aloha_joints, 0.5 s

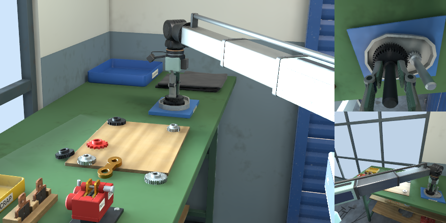R joints 51 93 235 246 0 -93 -46, 637 -732 890, -1 0 -100, -9 -100 0, 28. Torso joints 583. Base. Camera 283 982 1350, 21 -93 -29, -97 -22 2
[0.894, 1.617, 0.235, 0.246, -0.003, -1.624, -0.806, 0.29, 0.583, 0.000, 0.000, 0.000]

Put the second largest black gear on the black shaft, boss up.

[0.894, 1.618, 0.235, 0.246, -0.004, -1.624, -0.806, 0.40, 0.583, 0.000, 0.000, 0.000]
